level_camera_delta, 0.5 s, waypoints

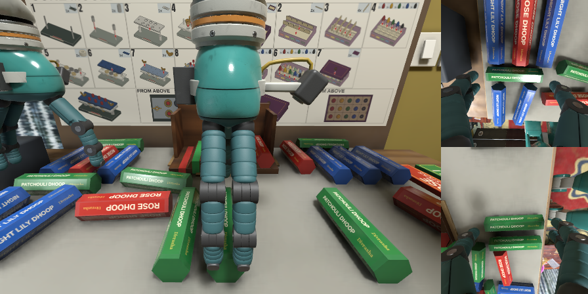R 6 127 182, 0 100 0, 0 0 -100, 120, tips 0 -69 146, 12 68 147, -12 68 147. L -259 120 274, 0 100 0, 100 0 1, 120, tips 0 69 146, 12 -68 147, -12 -68 147. Base. Head 0 21. Camera 194, 0 35 94, 100 0 0

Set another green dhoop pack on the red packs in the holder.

R500527500500500500491t500508500i500492500m500493500 L501500500500500500499t500500500i500501500m500501500 B500500500 E500499
